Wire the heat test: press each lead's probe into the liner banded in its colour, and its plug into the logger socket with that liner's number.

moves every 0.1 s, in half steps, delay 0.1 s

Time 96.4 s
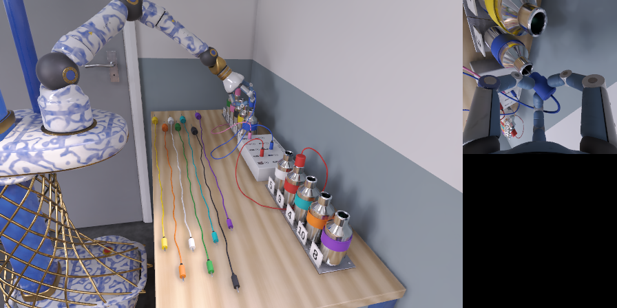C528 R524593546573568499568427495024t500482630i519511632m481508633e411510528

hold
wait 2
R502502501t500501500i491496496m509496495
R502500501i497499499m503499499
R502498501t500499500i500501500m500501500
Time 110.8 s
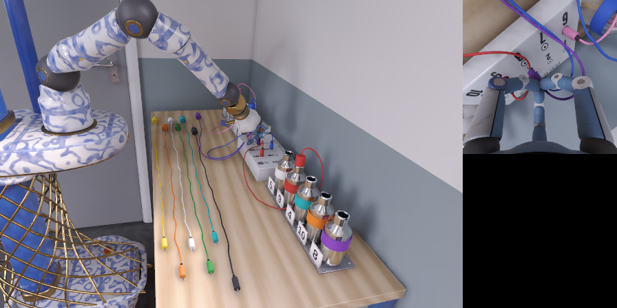C528 R530611497550575544551434555002t500493631i509504632m491503633e443513442

R495508517
R496502524
R496500522
R498498516
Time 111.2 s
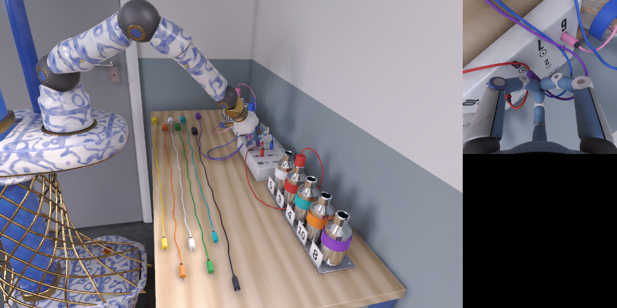C528 R529613500551574544550433555002t500493630i509504632m492504633e444514443

R501494498
R504490478
R505486472
R504486478
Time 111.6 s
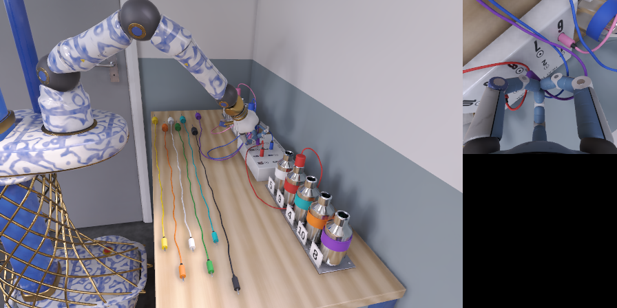C528 R530612500551574544550433555002t500493631i509504632m492504633e444513443

R504492486
hold
R500500500
hold
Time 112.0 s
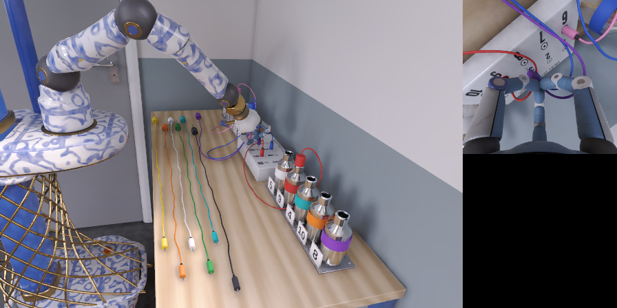C528 R530611497551574544550433555002t500493631i509504632m492504633e443513441

hold
R500502500503500503500
R498506499507500504500
R498508499507500504500
R498508499507500504500
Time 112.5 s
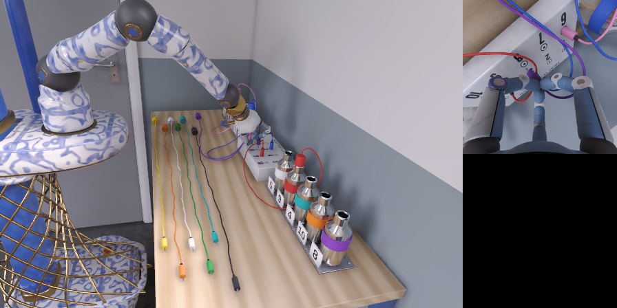C528 R530611497549574546552433553002t500493631i509504632m492504633e443514439

R499508502
R500510500
R500510500
R500510500
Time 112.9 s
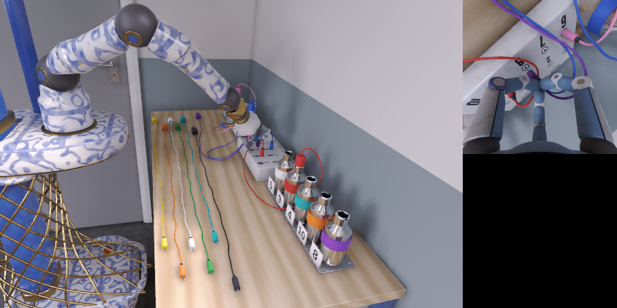C528 R530613497548573548553432551002t500493631i509504632m492504633e444517437

R500510500
R500510500
Rt500502499i493497495m507497495
Rm508496495
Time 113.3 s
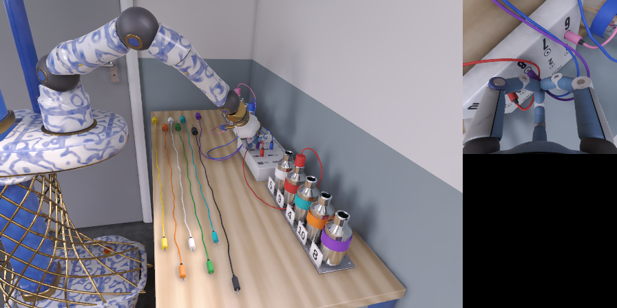C528 R530615497548573548553432551002t500493630i509504632m492504633e444518437

Rt500503499i492496495
hold
R500504500
R500512500m508496494
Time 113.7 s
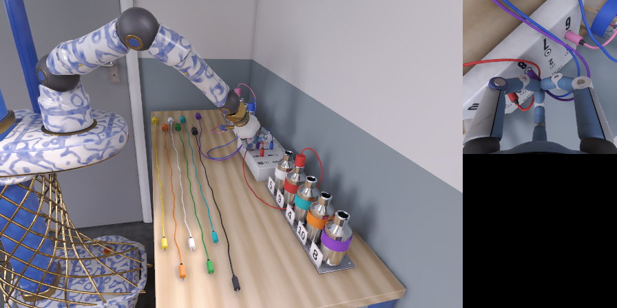C528 R530615497548573548553432551001t500493631i509504633m492504633e444518437

R500520500
R500526500
R500530500
hold
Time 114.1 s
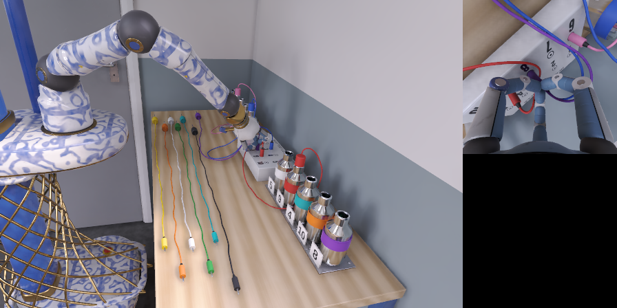C528 R530617497548573548552432551001t500495629i509505633m492506632e445520436

R501518502
R501504502
R501492502
R501490502
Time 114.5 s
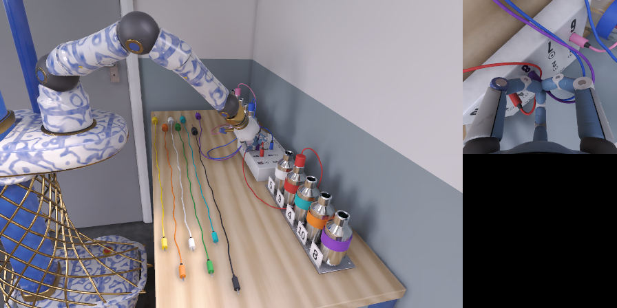C528 R530618497548573548553432551001t500495629i509506632m492506632e445520436

hold
R500496500
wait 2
Rt500500499i495499496m505498496
R500496500t500495501i501502498m499501498
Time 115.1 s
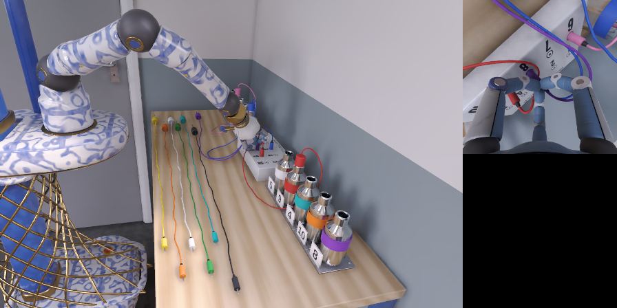C528 R530617497548573548553432551001t500493631i509503633m492504633e444519437

Rt500492502i505504500m495504500
Rt500492502i506505500m494505500
Ri505505501
Ri502502500
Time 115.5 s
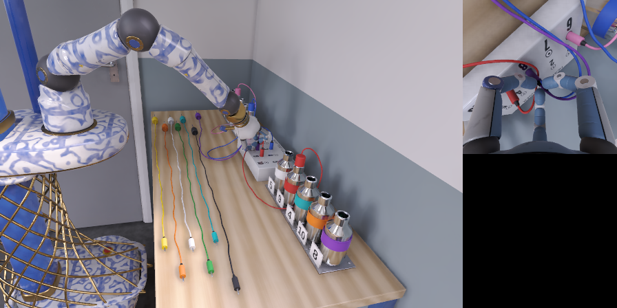C528 R530616497548573548553432551013t500485633i513507632m488507632e444519437

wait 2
Rm499500501
R498496499t500497500i502501500m497501501
R492480492t500494500i505503500m493503501
R485462486t500498500i502501500m495502500
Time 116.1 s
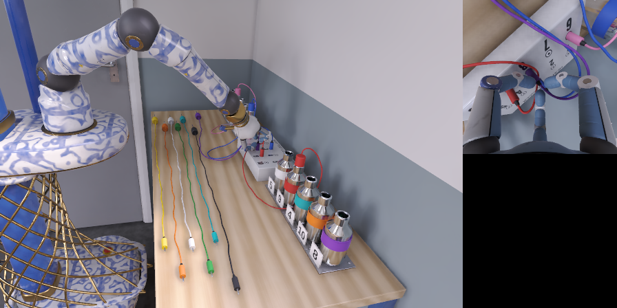C528 R529615497548573548553432551019t500483633i515509632m485509633e444519437

R475452491501502502500t500494500i506503500m493503500
R466450503502506507500t500490500i509505500m492505499
R457464530504516518500m493504500
R451482557507528529500
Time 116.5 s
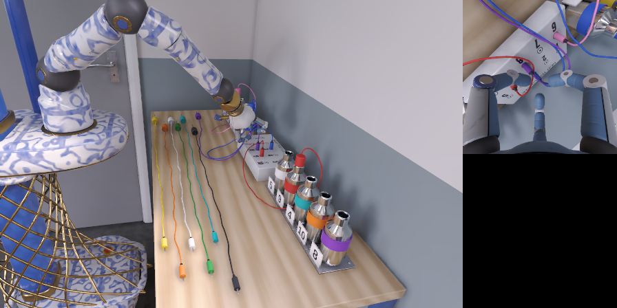C528 R523605496547574547557433547036t500474633i522513632m477513633e438509436

R448492577509534536500
R445496582509534538500
R442496584509534536500
R442496584509534536500
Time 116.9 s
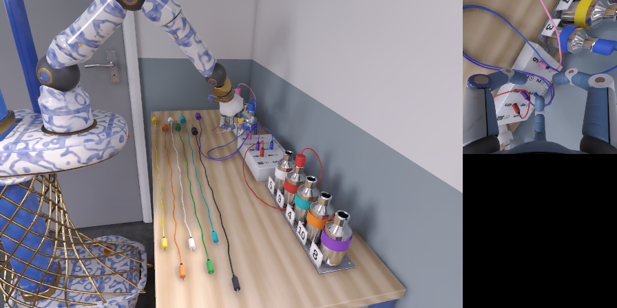C528 R511604513538582542582449525044t500470633i526515633m474515633e435498457

R444498584509534538500
R446498585507536537500
R446500585507536535500
R446502587509534536500
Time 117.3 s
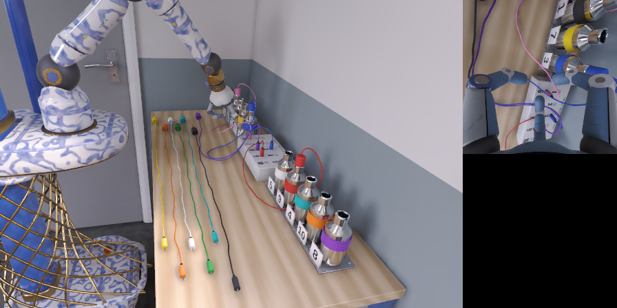C528 R499604531526588539596473498044t500470633i526515633m474515633e430493478

R448504587509534536500
R450506586509536536500
R452506586509536536500
R453506589509536536500
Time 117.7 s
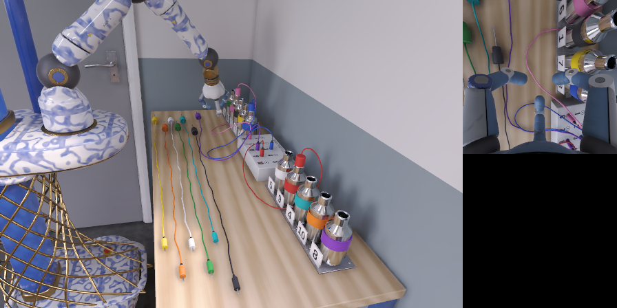C528 R487604551512591541595501470044t500470633i526515633m474515633e427494493

R453508589511536536500e494522552
R453508589511534536500
R456508588511534536500
R456510588509536536500
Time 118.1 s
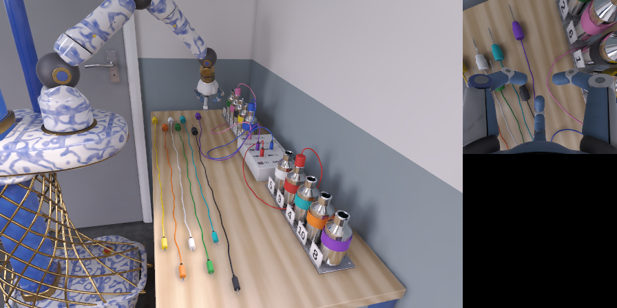C528 R476606571498589546580529447044t500470633i526515633m474515633e425499505

R458514586510536534500
R460520580512536534500
R467536568512536534500
R476552551512534534500
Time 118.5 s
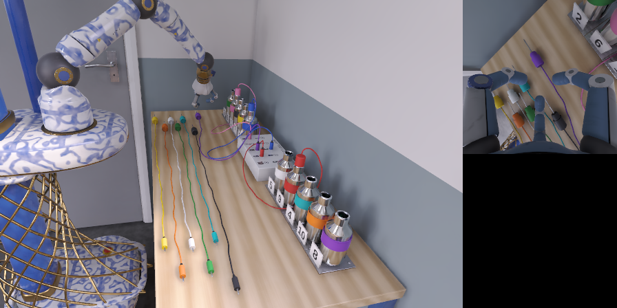C528 R467610590489583554552551432044t500470633i526515633m474515633e425506513

R487562534510530532500
R495564517508526525500
R500550508506520516500
R499532502505512512500
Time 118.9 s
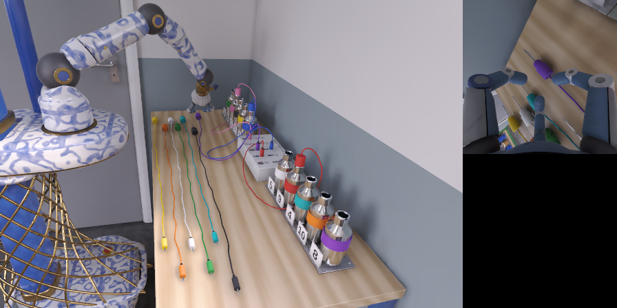C528 R464623597484577562524564427044t500470633i526515633m474515633e432518517

R500514500503506505500
hold
R500500500
hold
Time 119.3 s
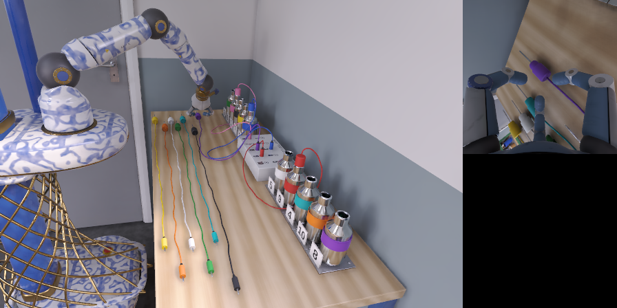C528 R464626597484575564519566427044t500470633i526515633m474515633e434522516

R499500502
R497508510
R495518517
R496522522
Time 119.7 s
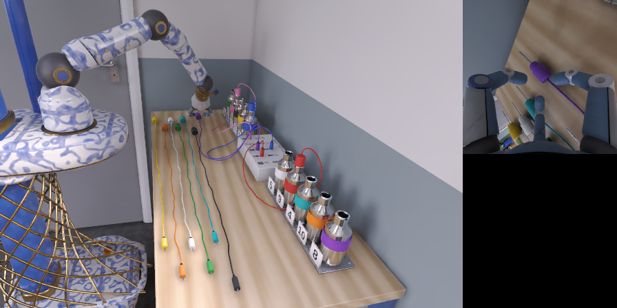C528 R463628599484575564519566427044t500470633i526515633m474515633e434523517

R497522520
R496520515
R496518514
R496518514500502500500
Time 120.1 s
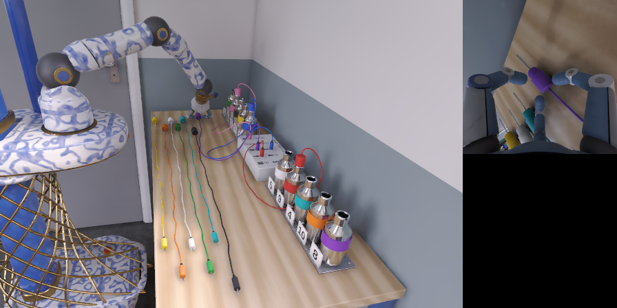C528 R463632603484576563519566427044t500470633i526515633m474515633e434528520

R497516512
R498508506
hold
Ri498499501m503499500
R500504500t500503500i496498500m505498500
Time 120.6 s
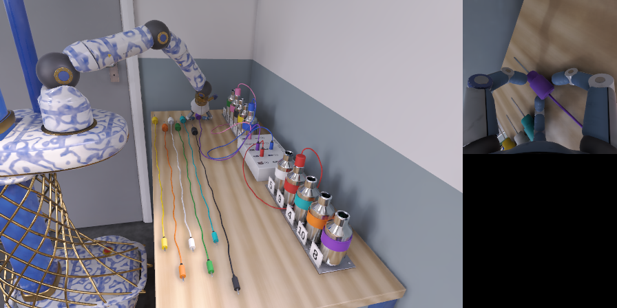C528 R462635605484576563519565427044t500470633i526514632m474514633e434531521

hold
Rt500505500i495498500m505498500
Rt500505500i495499500m505498500
Ri496499500m505498500
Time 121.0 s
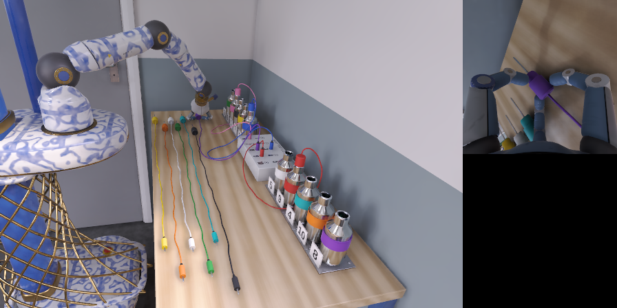C528 R462635605484576563519565427036t500473633i523512632m478512633e434531521

Rt500501500i495499500m502500500
Rt500500499i498500499m502499499
Rt500502498i495498497m505498497
Rt500505497i493497495m508497495
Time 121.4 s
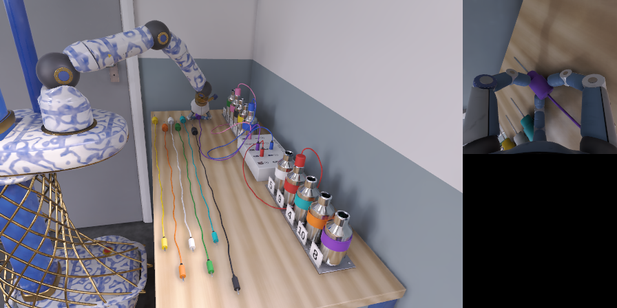C528 R462635605484576564519565427031t500475633i520510633m480511633e434531521

Rt500504498
R498502499i494498497
Rm506498497
hold
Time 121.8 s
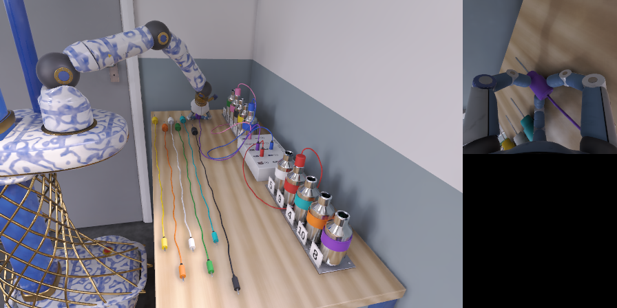C528 R462635605484575564519566427028t500476631i519509631m481510631e434531521

R500502500
hold
hold
hold
R500492500t500505498i492497497m508497496
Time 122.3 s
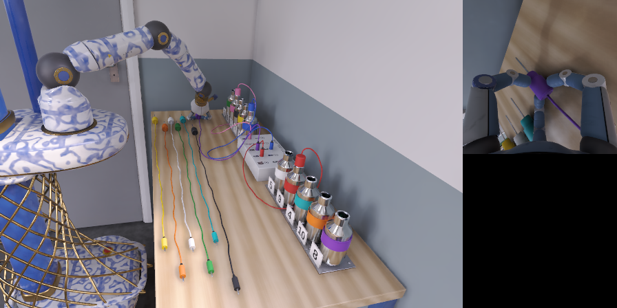C528 R462635605484575564519566427028t500476631i519509631m481510631e434531521

R501480498i492497496
R502462494m509496495
R503450488i491497495
R505436481
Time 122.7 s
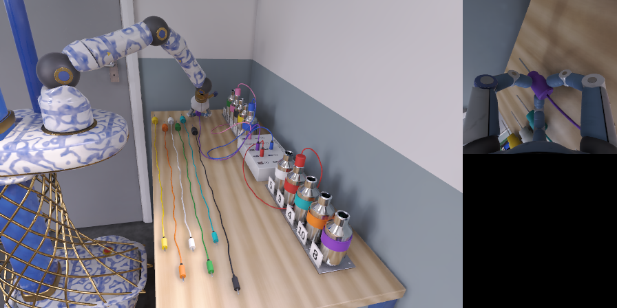C528 R462629604484575564519566427027t500478631i519509631m482509631e433528521

R510428470
R519434443
R528446419
R535454402
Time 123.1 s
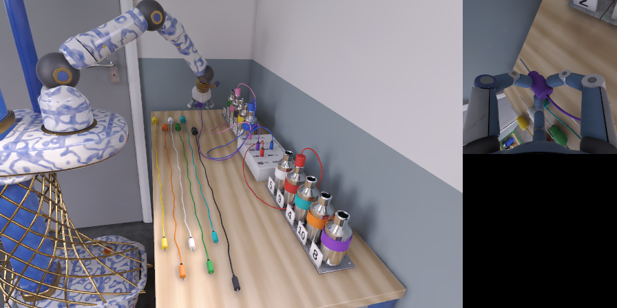C528 R466615594485576564519566427026t500478631i519509631m481509631e432515514

R539458393e505458443
R541460387e502462445
R541460387e504466445
R541460387e504470445
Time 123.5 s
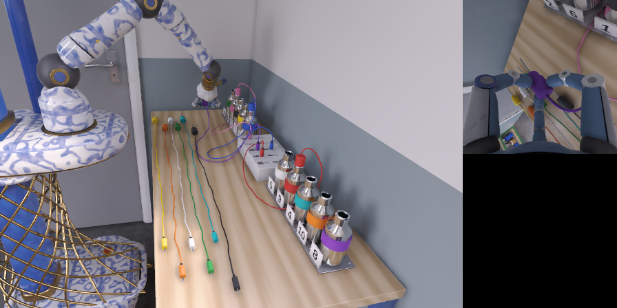C528 R474606570485575564518566427026t500478631i519509631m481509631e432505501

R541462387i491497496m509497496e504476447
R539462386499498502500
R541462387m509497495
R541462387
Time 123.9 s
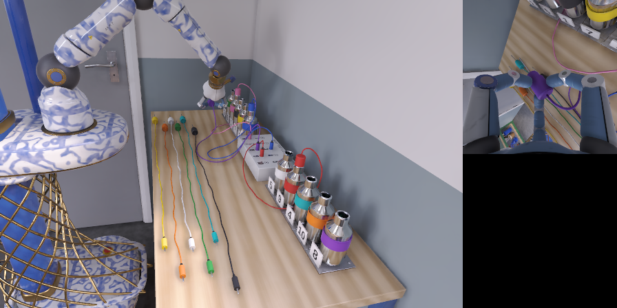C528 R482597546484575564518566427026t500478631i519509631m481509631e433498489

R543462387
R541460387
R540462389m509498495
R540462389
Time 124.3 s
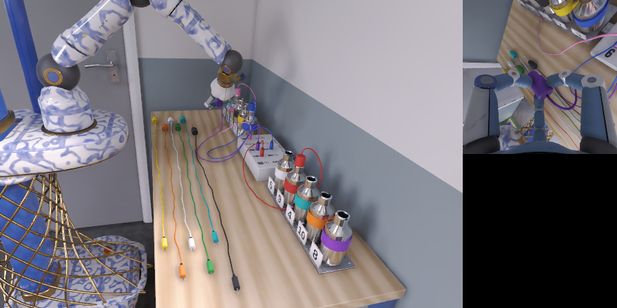C528 R491589521484575564518566427026t500478631i519509631m482509631e434496479

R540462391
R536466398
R530470413
R522478440
